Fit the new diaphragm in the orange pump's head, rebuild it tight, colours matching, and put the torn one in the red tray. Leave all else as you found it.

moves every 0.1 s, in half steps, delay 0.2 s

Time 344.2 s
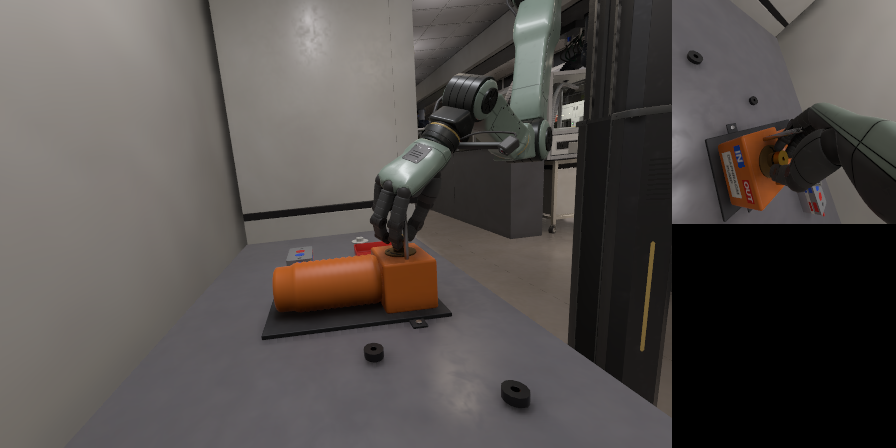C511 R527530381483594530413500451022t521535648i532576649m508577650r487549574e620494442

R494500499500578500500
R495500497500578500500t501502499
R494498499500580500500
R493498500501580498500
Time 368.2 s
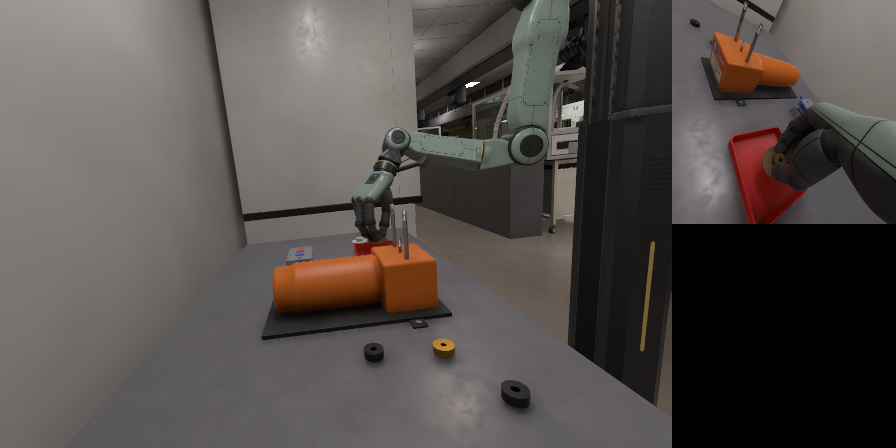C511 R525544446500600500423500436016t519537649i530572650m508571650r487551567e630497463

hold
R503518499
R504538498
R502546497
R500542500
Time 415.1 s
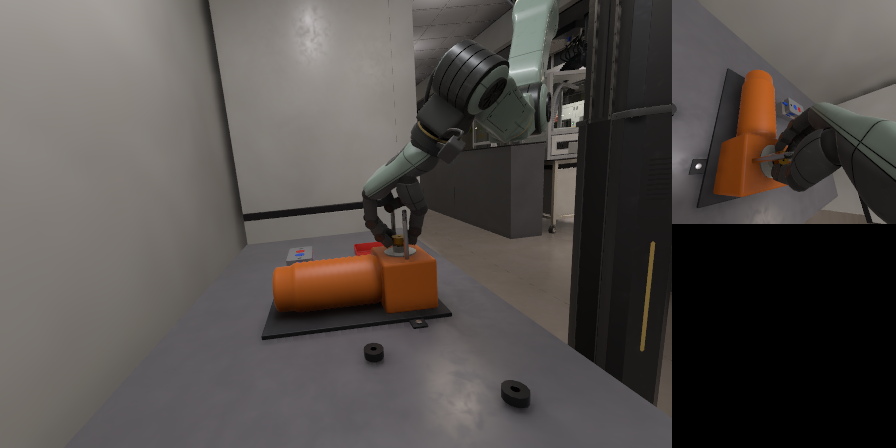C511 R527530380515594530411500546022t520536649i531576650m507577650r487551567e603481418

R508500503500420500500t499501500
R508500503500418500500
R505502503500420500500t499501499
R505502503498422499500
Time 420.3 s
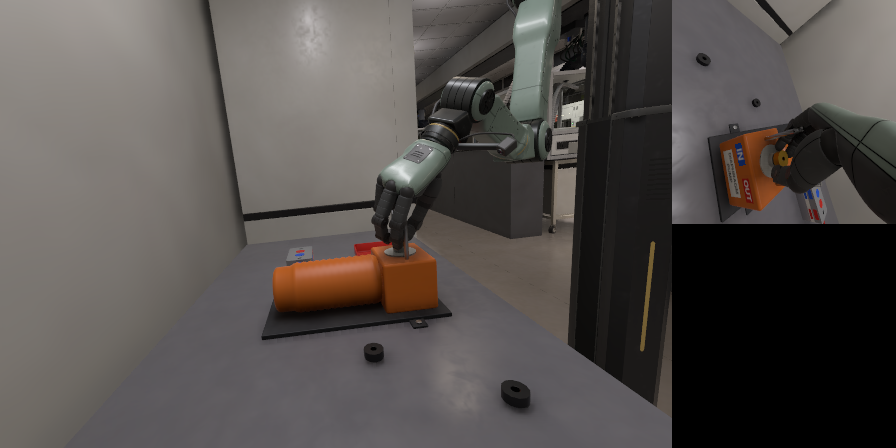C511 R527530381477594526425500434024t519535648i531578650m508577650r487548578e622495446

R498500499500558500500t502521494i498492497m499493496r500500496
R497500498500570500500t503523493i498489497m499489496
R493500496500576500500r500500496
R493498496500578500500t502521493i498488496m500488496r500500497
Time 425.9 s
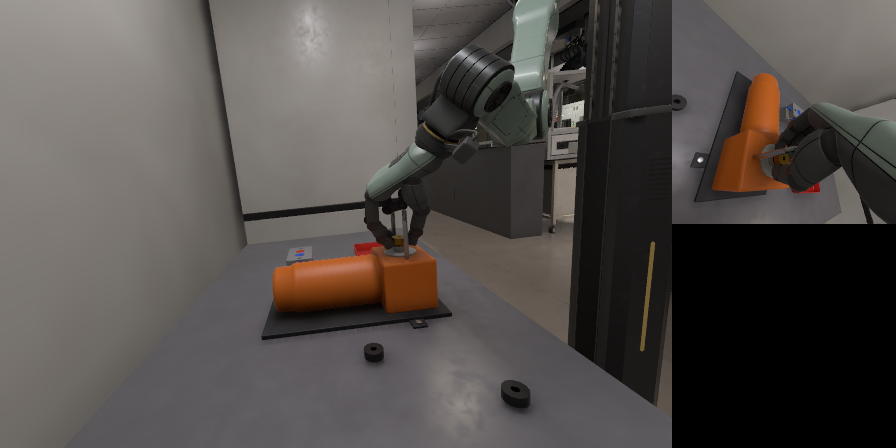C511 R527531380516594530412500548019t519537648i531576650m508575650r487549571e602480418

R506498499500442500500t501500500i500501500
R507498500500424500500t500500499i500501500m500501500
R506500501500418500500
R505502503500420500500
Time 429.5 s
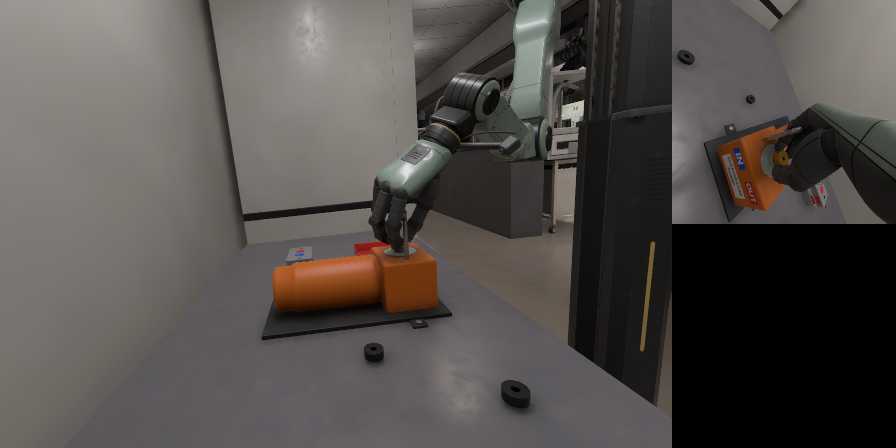C511 R527531381486594530409500458019t518538648i531576650m508576649r487549575e619494441

R495500497502574501500r500500497
R495498497502564501500t504523492m499489496r500501497
R497498498500536500500r500501497
R498500499500512500500
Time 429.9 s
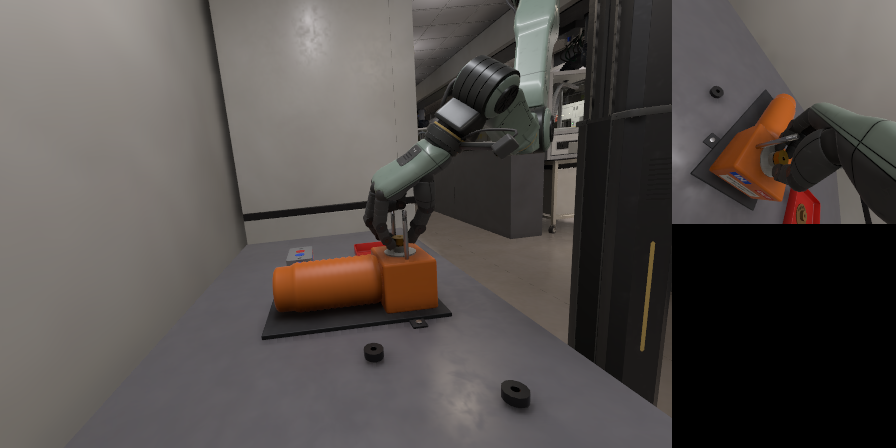C511 R527531380503594534400500509019t518537648i531576650m508575649r487549572e611488428

Rt505522493i499489497m500490496r500501497
Rt504520494m500491497
Rt503514496i499492498m500494498r500501498
Rt503516495i498491497m499493497r500501499
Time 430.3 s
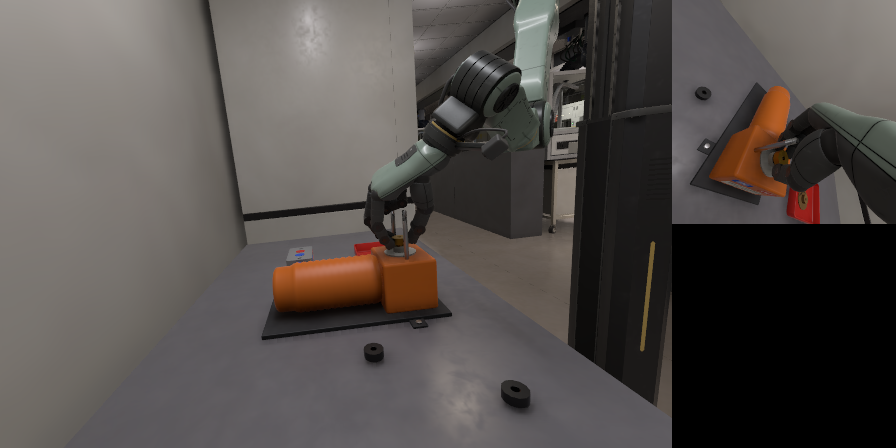C511 R527531380505594533401500514019t519537648i531576650m508575649r486550568e610487426

R498500499500508500500t503518495i498490497m499492497
R498500499500528500500t504519494m500491496
R497500501500544500500t504518495i498491497m500492497
R496500500500548500500t503515495i498492497m500493497
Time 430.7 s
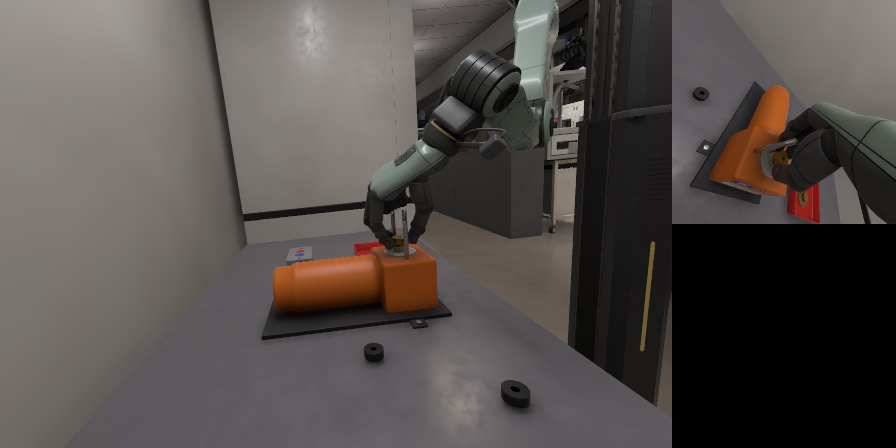C511 R527531380508594533403500523019t519537648i531576650m508575649r486551567e608485424

R497500501500542500500t503517495i498491497m500492497
R497500501500524500500t504520494i499489497m500491496
hold
Rt505522493i499489497m499490496
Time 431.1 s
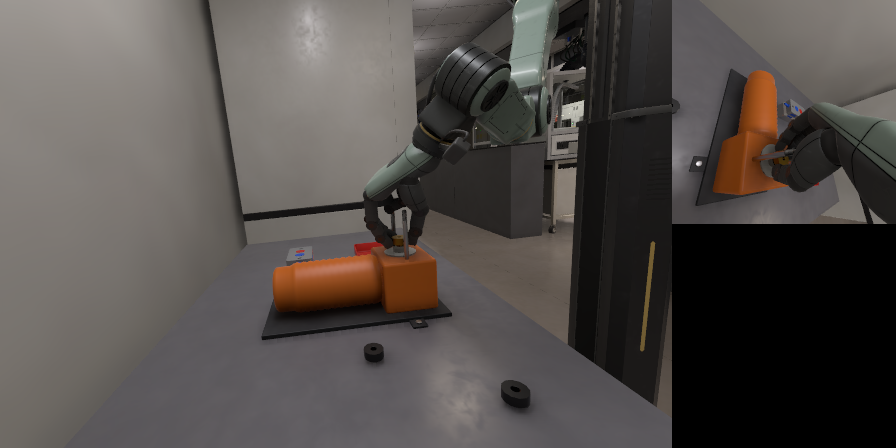C511 R527531380516594529413500550019t519537648i530576650m508575649r486551567e602480417

Rt505523492i498489496
Rt504523493
Rt504522493m500490496
Rt503513496i499493498m500494497
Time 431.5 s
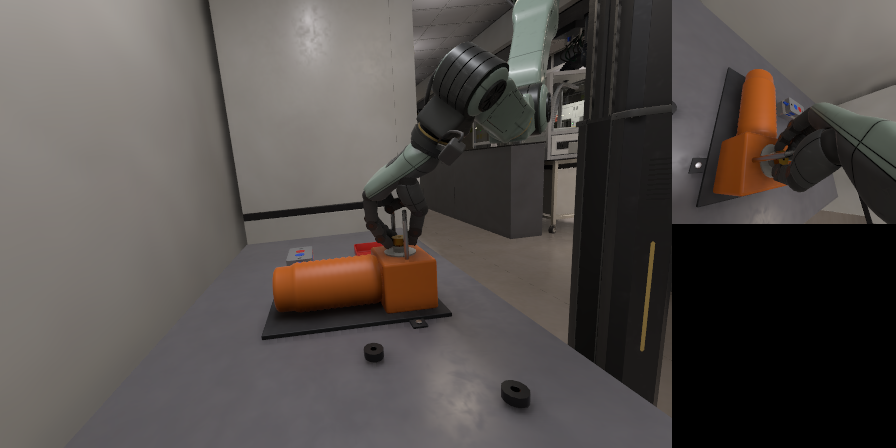C511 R527531380517594529413500550019t519537648i531575650m507575649r486551567e601480417

R500498500500500500500t501502500i500499500m500499500
R501498498500486500500t500499500i500501500m500501500
R503500499500454500500
R507500500500428500500t500500499i500501500m500501500
R509500501500420500500t500500499i500501500
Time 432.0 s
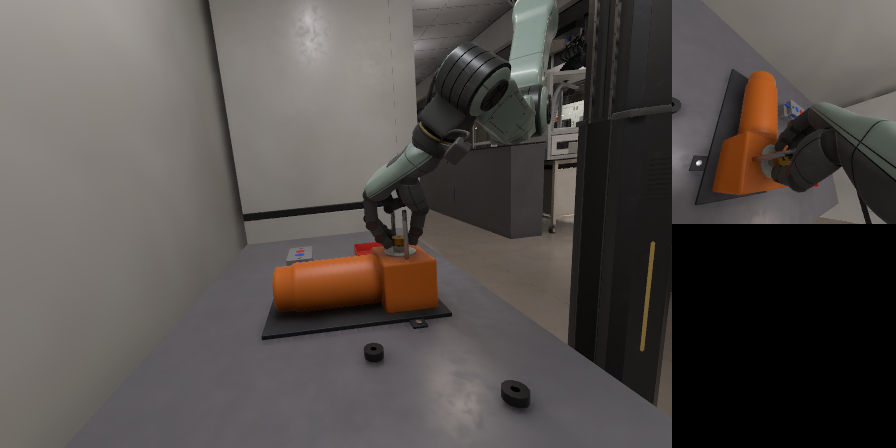C511 R527531380512594532406500535023t519535649i531577650m507577650r486551567e605483421

R508500503497420501500i500501500
R505500503497422501500m500500499
R505502503500426500500
R505502503500432500500
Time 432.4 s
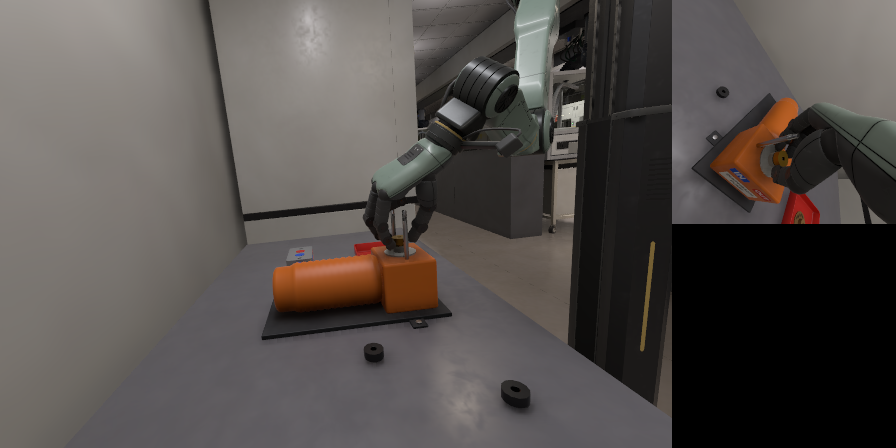C511 R527531380492594533403500475024t519535648i531578650m507577650r486551567e616492436

R505500503497434501500t500497501m501502500r500499503
R502500504497454501500t500501501i500496500m501502501r500497512
R501502503500482500500t500502501r500497512
R498502499500514500500t501504501i499500500
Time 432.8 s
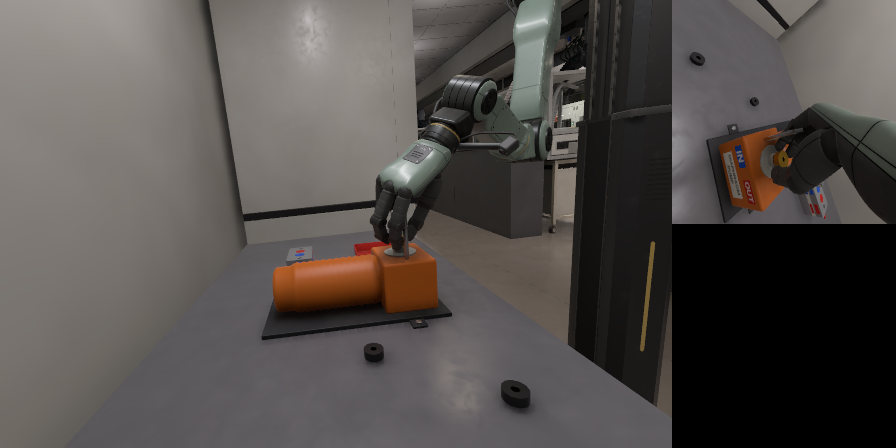C511 R528531381477594526424500435026t519533648i531578650m508579649r487550571e622495446

R499502497498544499500t501501500i499499500
R497500498500562500500t502510497i499495498m500495498r500501498
R495500497500566500500t502518494i499490497m500491497r500500496
R495500497500564500500t502524492i498487496m499489496
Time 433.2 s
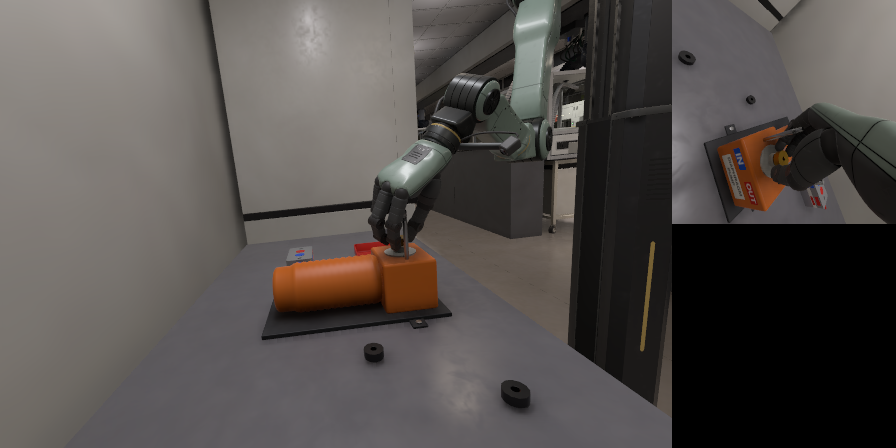C511 R528531380486594530410500457023t520536649i531577650m508579650r486548579e619494441

R494498499502564501500t503523492r500500497
R496498500502548501500t505524492i498488496m499490496r500500497
R497498501500522500500m500491497r500500497
Ri498489497r500501497
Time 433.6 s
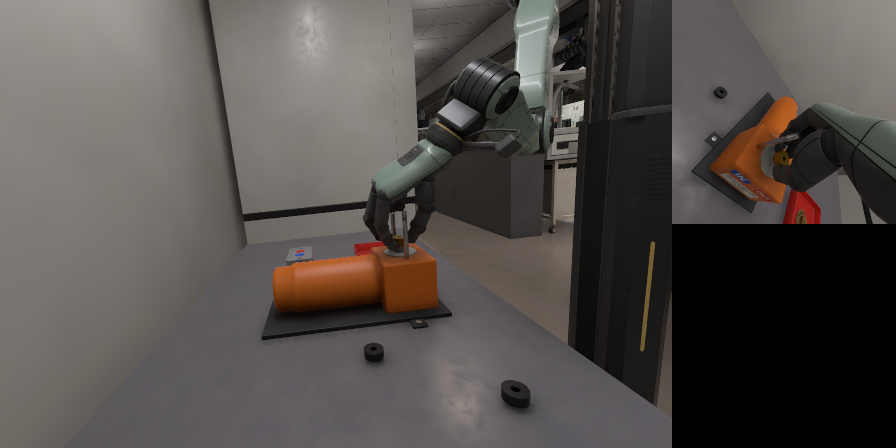C511 R527531380499594534400499500019t517537648i531574649m507576649r487549575e613489430

Rt505520494i498491498m500493498r500501497
R500498500t504518495m500494498r500501497
Rt504520494i498489497m500493497r500501497
Rt503517495i499490497m500494498r500501497
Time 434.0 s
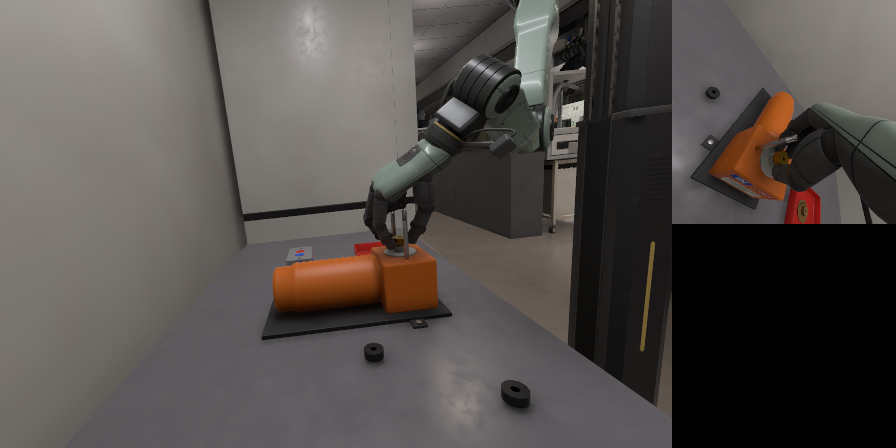C511 R527531380500594533400500503019t519537648i531575650m508576649r486550571e612489430

R499500502501514498500t503515496i499492498m500495498
R497500501501534498500t503514496m500496498r500501498
R496500500500546500500
R496500500502548501500
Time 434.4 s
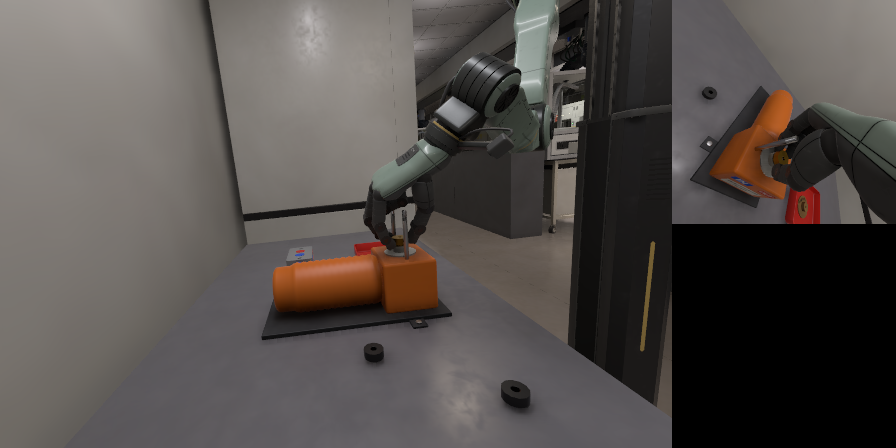C511 R527531380505594533401500515019t519537648i531575650m508576649r486551568e610487426

R497498501501536498500r500501500
R499498502501518498500t504517495i498491497m500494498
Rt504515496i498492497m500495498
Rt504514496
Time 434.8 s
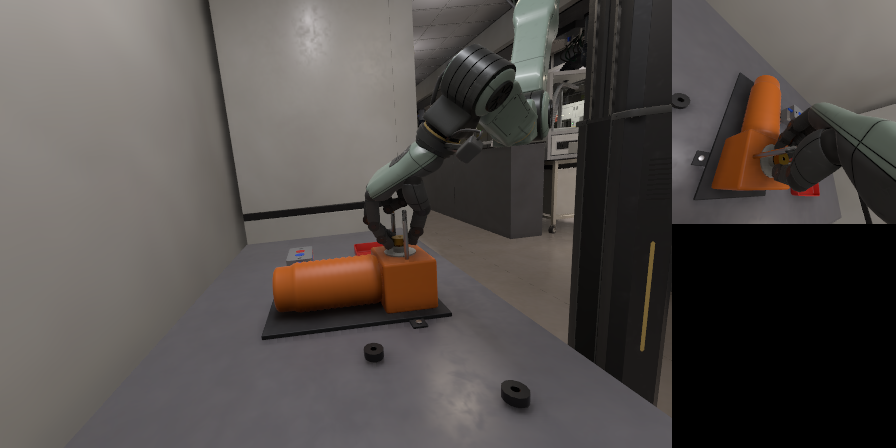C511 R527531380513594531408500540019t518537648i531575650m508576649r486552567e604482420

Rt504516495i498491497m500494498
Rt504520494i498489497m500493497
Rt505523492i498488496m500491496
Ri498487496
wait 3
R500496500500500500500t503516495i498491497m500494497
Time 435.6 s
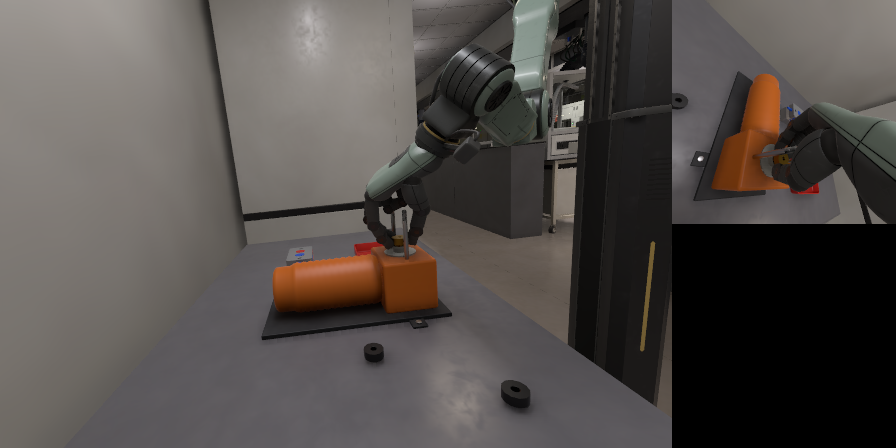C511 R527531380513594531408500540019t519538648i531575650m508576649r486552567e604482420

R500496500500494500500t501505499i499497499m500498499
R503498499500468500500t500499500i500501500m500501500
R504498500500440500500
R506498501500428500500i500501500m500501500
R508500503500426500500t499500500i500501500m500501500
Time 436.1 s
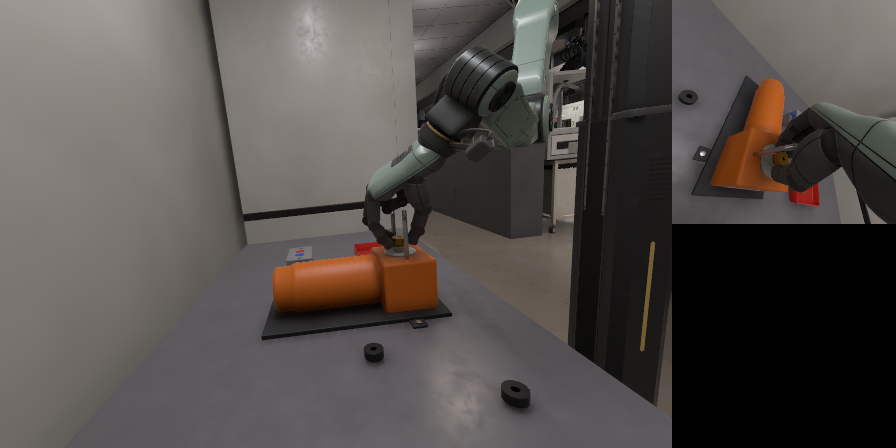C511 R527531380506594534401500517023t520535648i531577650m508577649r486552567e609486425

R505500503498426499500
R505502503498426499500
R505502503499430502500
R505502503499436502500i500499500m500501501r500498506
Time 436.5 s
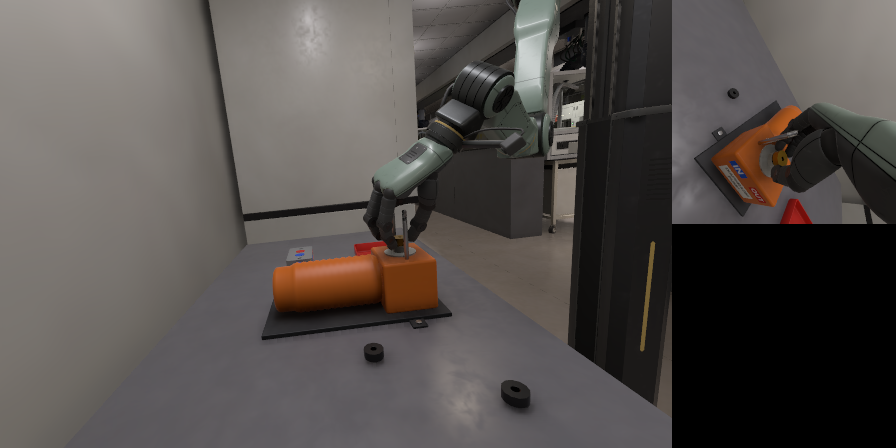C511 R527530380487594532408501461024t519535649i531578650m508578649r486552567e618493439

R503500502498456499500t500504500i500496500m500497501r500496513
Rt501500500m500496500
R498502499498518499500t500501500i499498500m500499500
R498502499500548500500t501511497i499495498m500497498r500501500
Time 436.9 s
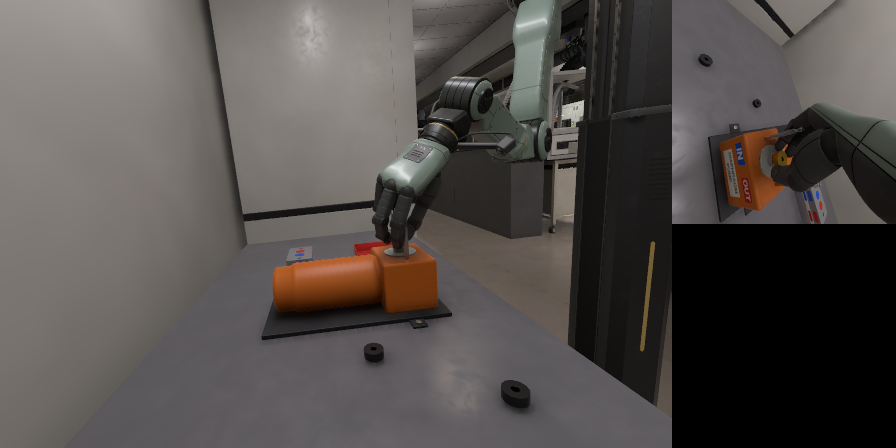C511 R527530381478594526425500434023t519535649i531577650m508577650r487548578e622495446

R498502499500562500500t502522494i498492497m499493497r500500496
R497500498500564500500t503525492i498489497m499490496
R495500497500564500500t503516495i499492498m500493497r500500496
R494500499502562501500r500500497
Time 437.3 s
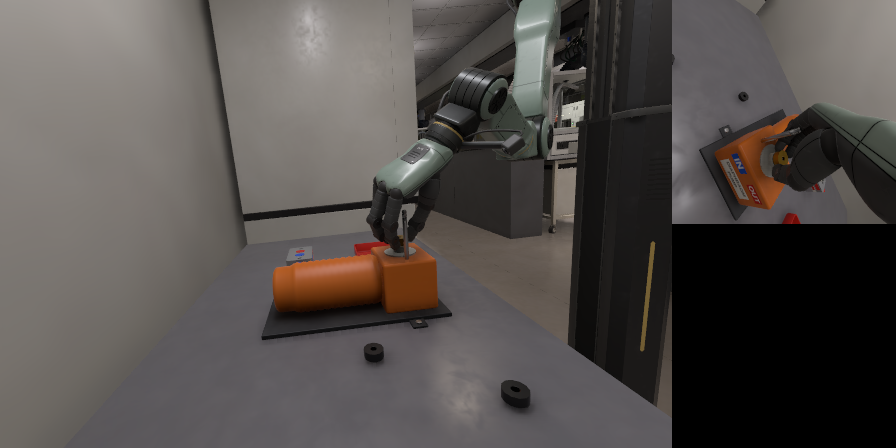C511 R528531380490594532405500470019t518538648i531576650m508577649r486548576e617493438

R497498501502544501500t505518495m500492497r500500497
R500498500500520500500t506520494i498492498m499492497r500501497
Rt507521493i498492497m499490496r500501497
Rt507521493r500501497
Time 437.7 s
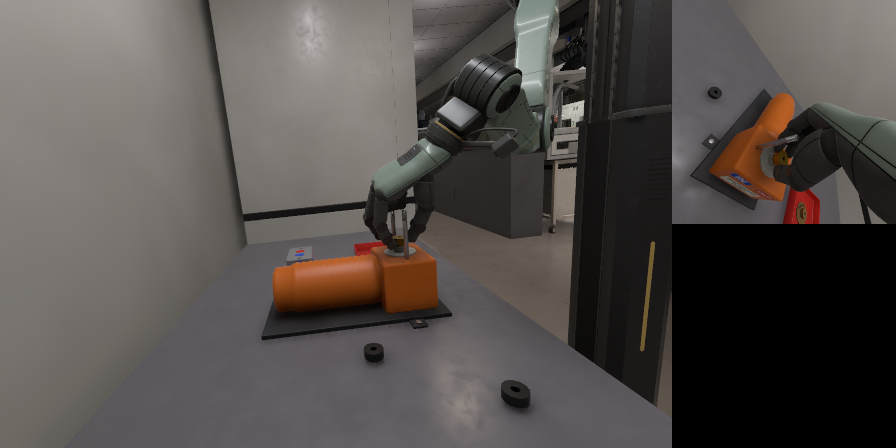C511 R527531380500594534400500502019t516538648i532575650m508577649r486549573e612489430

Rr500501497
Rt507521493i497491497r500501497
R499498502500502500500t508522492i497490497r500501498
R497498501500516500500t508523492r500502499
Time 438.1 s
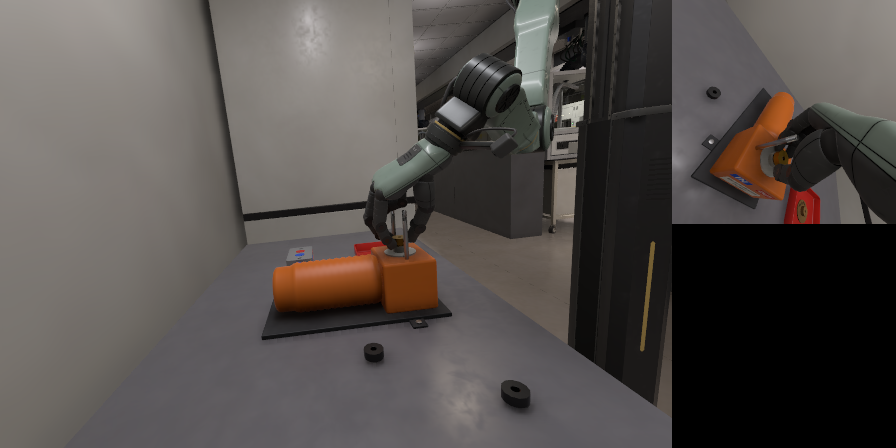C511 R527531380500594533400500502019t517538648i531575649m508577649r486550569e612489430

R496498502500538500500
R494498501501548498500
R494498501503548499500
R498498503502536501500
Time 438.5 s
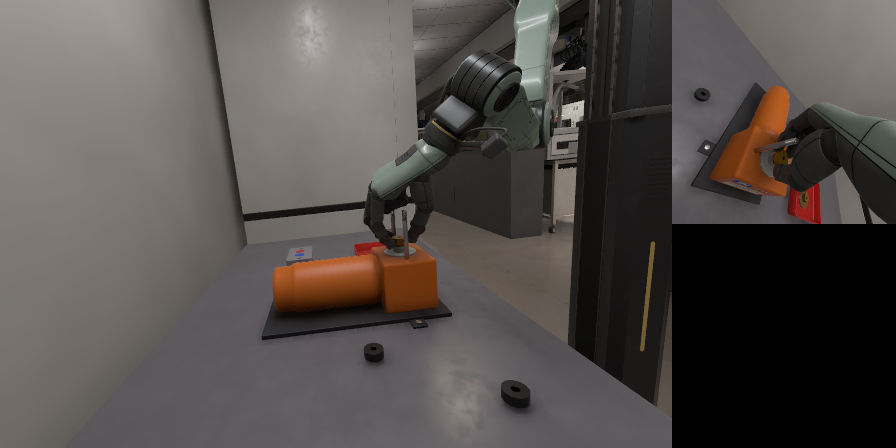C511 R527531380508594532403500524019t516538648i531575649m508576649r486552568e608485424

R499498502500518500500
Rt511523492
R501498503
hold
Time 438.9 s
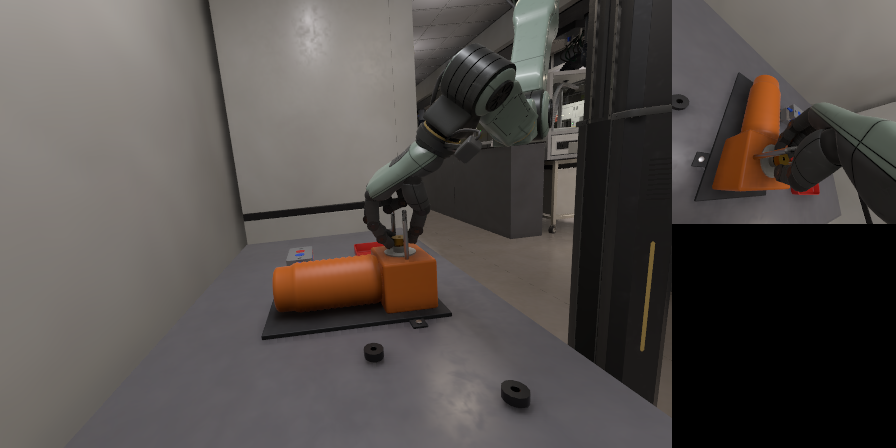C511 R527531380513594531408500539018t515538648i531574649m508576649r486552568e604482420

hold
Rt508515496i499494499m500494498
R501498503500494500500t502504500i500499500m500498500
R503498502500468500500t500499500i500501500m500501500
R506500501501442498500
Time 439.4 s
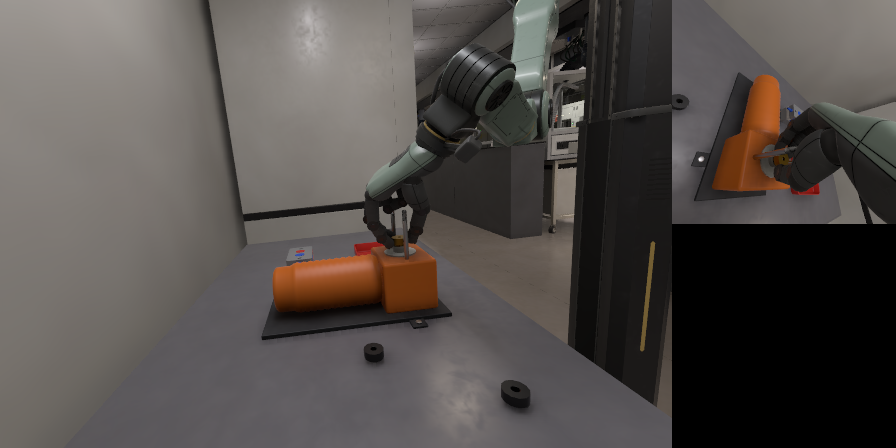C511 R527531380513594531408500538019t516537648i531575649m508577649r486552568e605483421

R506500501500430500500t500500499i500501499
R506500501500426500500m500501500
R506500501500426500500t499500500
R506500501500426500500i499500500
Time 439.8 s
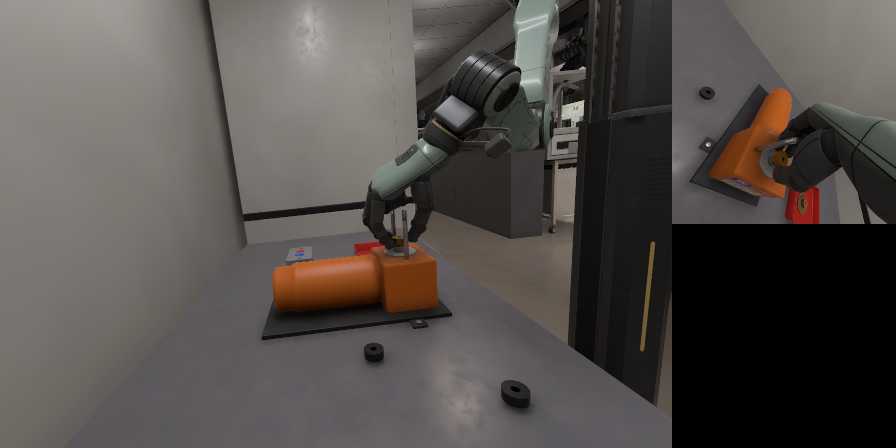C511 R527531380499594534400500496023t516535648i531577649m508578649r486552568e614490433

R505500503497430501500t499500500
R504500505497434501500t504500500i499503501r500498506
R502500504500456500500t504504500m500497500r500496512
Rm500496501
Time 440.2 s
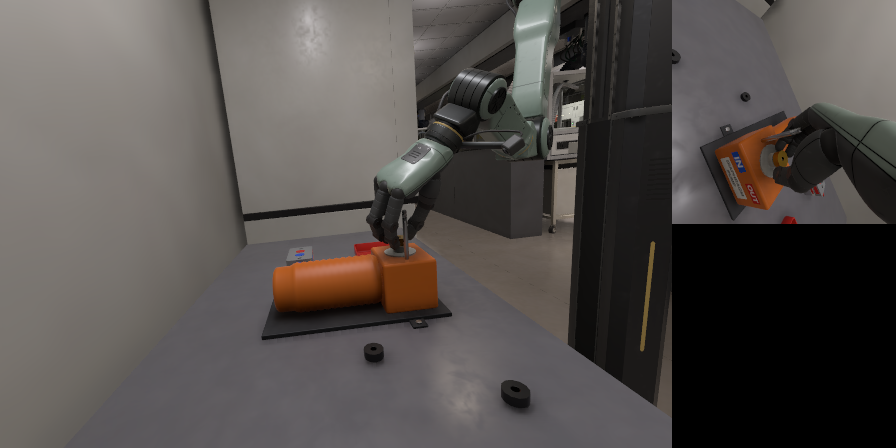C511 R528531381481594528417500444024t515535648i531578649m508579649r486552568e621495445

R499502497498518499500
R499502494498546499500t501505499i500497499m500499499r500500501
R498502496500562500500t502515495i499493498m500495496r500501497
R496500495500566500500t504523492i499489497m500490495r500500496
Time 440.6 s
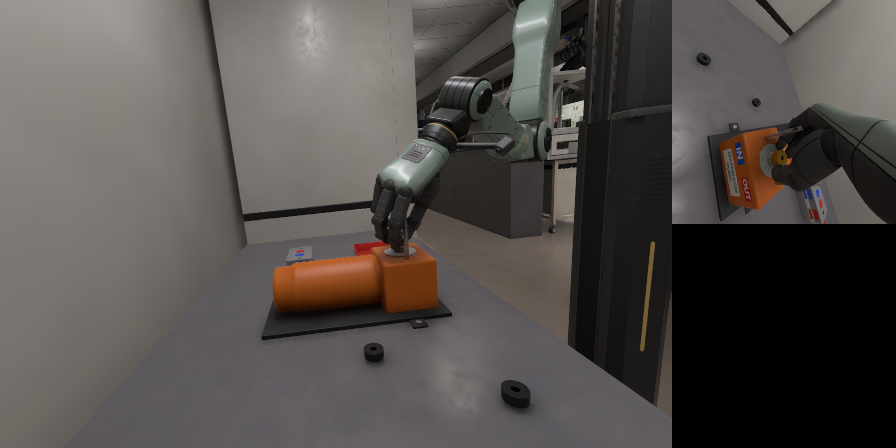C511 R527531381481594528418500443023t518536649i530580650m508577651r486548579e620494443

R496498495500566500500t504523492
R495498497502564501500t506523493i499490498m499489496r500500497
R497498498502546501500t508523493r500500497
Rt510523492i498492498r500500497
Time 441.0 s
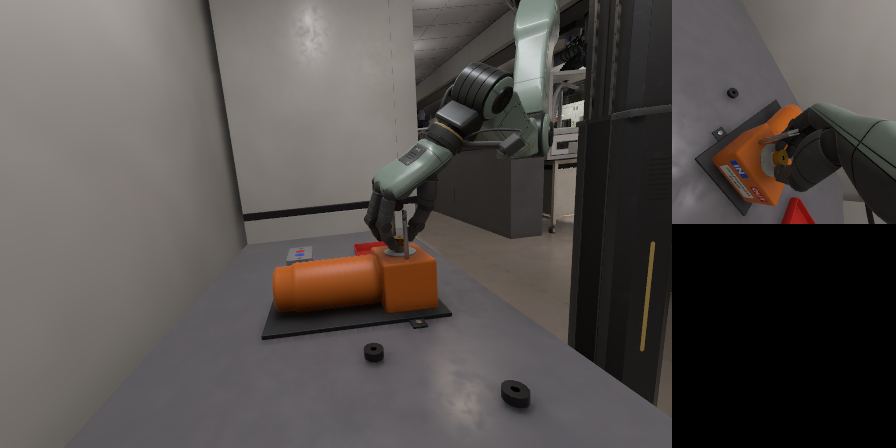C511 R527531381496594533401501488018t514539648i531576649m508576649r486548576e614490432

R500496500500506500500t512523492i498493498r500501497
Rr500501497
hold
Rt512522493r500501497
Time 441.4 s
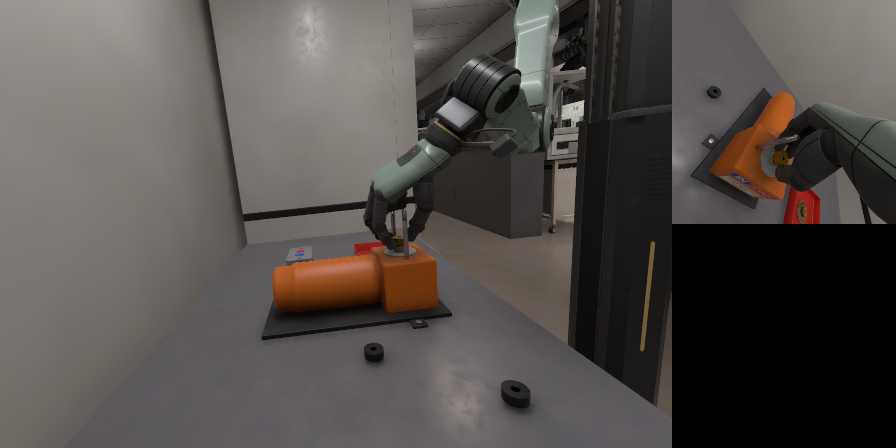C511 R527531380501594533400500502018t514539648i531575649m508576649r486549572e612489430

hold
hold
R498498499t513522493r500502499
hold
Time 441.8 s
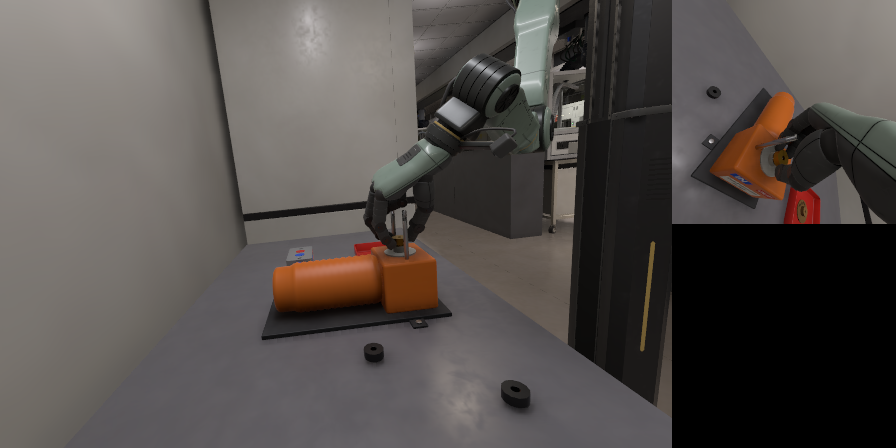C511 R527531380501594533400500502018t514539648i531575649m508576649r486551568e612489430

R498496499
hold
Rt513521493m500490496
hold
R498498499502508501500t513522493
R497498498502528501500t513522493
R496498500500546500500
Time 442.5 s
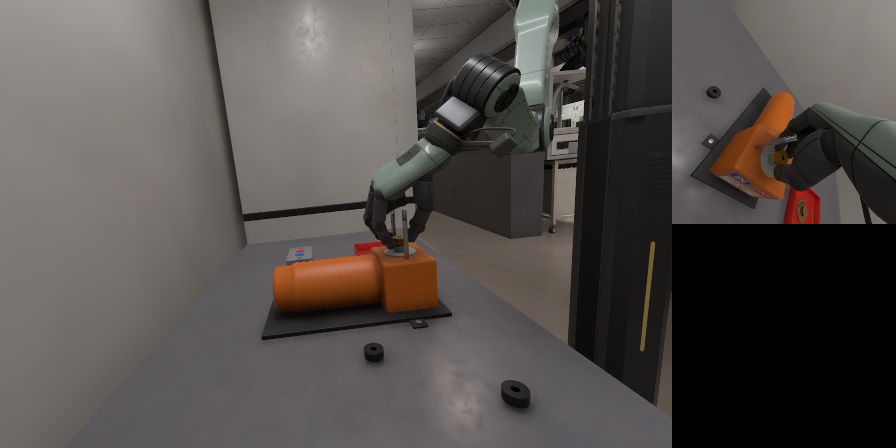C511 R527531380501594534400500503018t516538648i531576649m508576649r486552568e612489429

R496498500500550500500
R496498502502544501500
R497498505502528501500
Rt504521493i498495499m499487495
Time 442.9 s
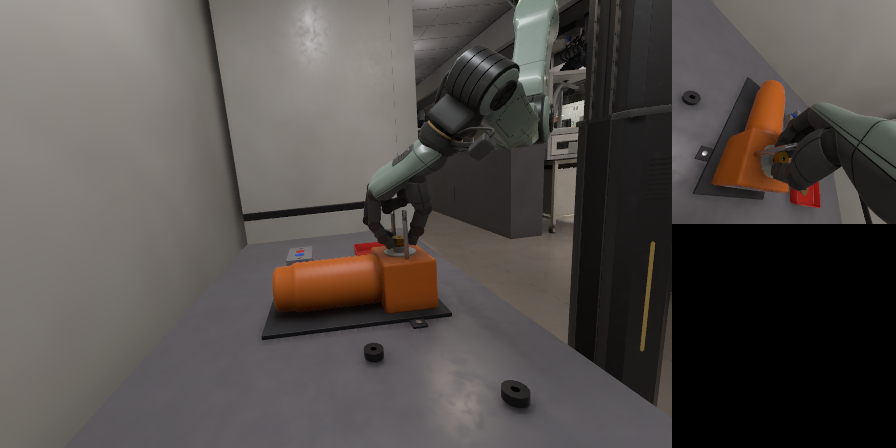C511 R527531379512594531406500535017t523539648i531574649m508578650r486552568e605483421

R501498506500504500500
hold
Rt502521493i499495498
hold
Rt501513496i499497499m499492497
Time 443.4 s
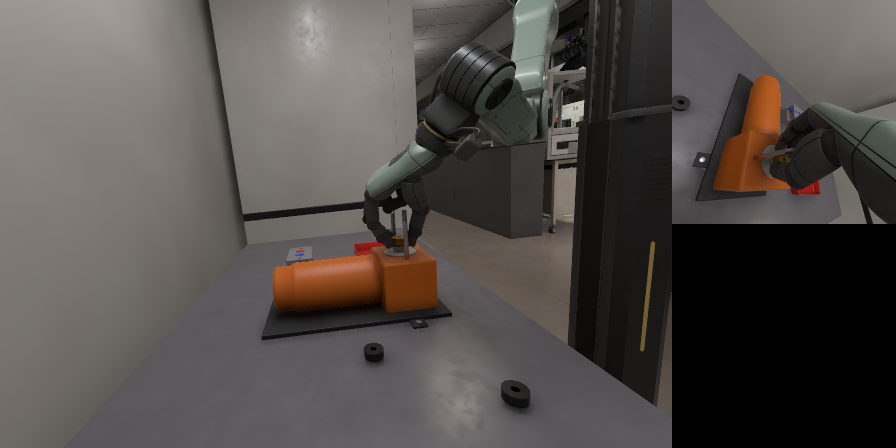C511 R527531379513594531408500539018t523539648i530574649m508578650r486552568e604482420

Rt501503499i500499500m500498499
Rt501500500i500500501m500501500
Rt501500500i500501500
Rt500500499m500501500
Rt500500499i499501500m500501500
Rt499497500i499504500m500504500
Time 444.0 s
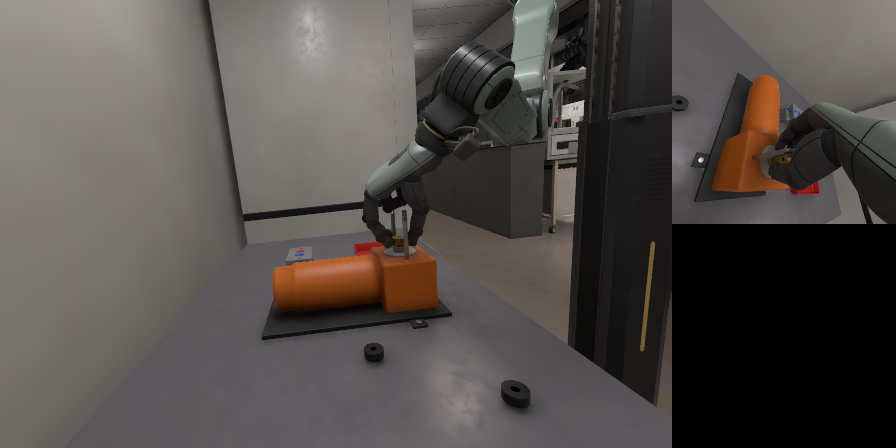C511 R527530380513594531408500540022t524536649i531576649m508579650r486552568e604482420

Rm500502500
Ri500503500
Rt499497500r500498503
Rt498498500i501500500r500499506
Rt497498500i501500500r500499506
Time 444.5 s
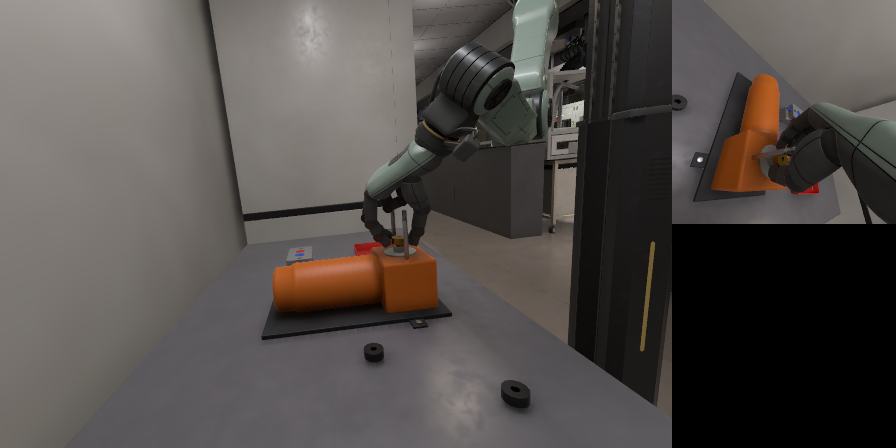C511 R527530380513594531408500540028t523533649i530580649m508582650r486552568e604482420

Ri501501501r500499507
Rt498499500r500498505
Rr500498505
hold
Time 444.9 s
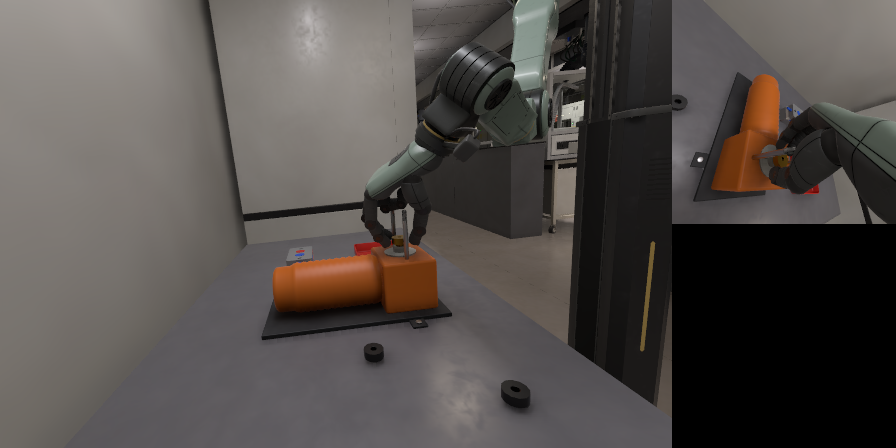C511 R527531380513594531408500540031t521531649i531581650m508581650r486550576e604482420

hold
R500502500
hold
hold
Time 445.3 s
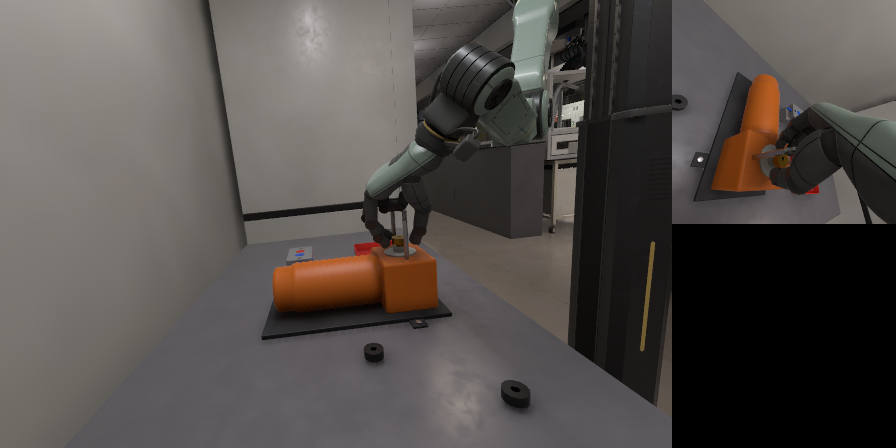C511 R527531380513594531408500540031t520531649i531581650m508581650r486548580e604482420

R500480500
R500460500
R502450501
R502448501
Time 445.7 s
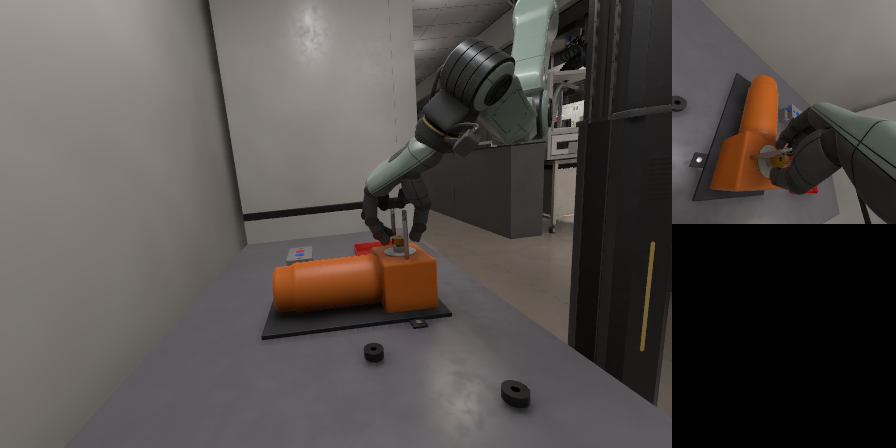C511 R527527380513594531408500540031t520531649i531581650m508581650r486548580e604482420

R500446500
R498444499
R497440501501492498500
R495436504501484498500
